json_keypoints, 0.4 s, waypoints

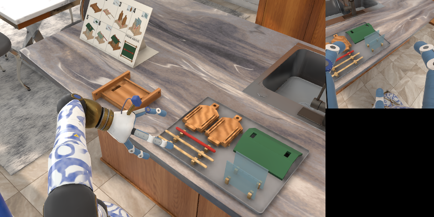R 288 -115 1216, 37 -78 -51, -91 -18 -37, 135, tips 0 -76 147, 66 38 147, -66 38 147. Base. Camera -345 -365 1941, 70 26 -67, 35 -94 0
{"arm": {"points": [244.1, -21.5, 1278.0, 358.7, -100.3, 1245.1, 217.4, -128.9, 1187.5], "thumb": [0.0, -75.7, 147.0], "index": [65.5, 37.8, 147.2], "middle": [-65.5, 37.8, 147.2]}, "base": [0.0, 0.0, 0.000]}

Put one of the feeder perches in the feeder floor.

{"arm": {"points": [274.0, -4.9, 1272.8, 362.2, -103.6, 1243.7, 268.2, -83.8, 1162.9], "thumb": [0.0, -64.1, 146.8], "index": [49.4, 29.1, 146.9], "middle": [-49.4, 29.2, 147.0]}}
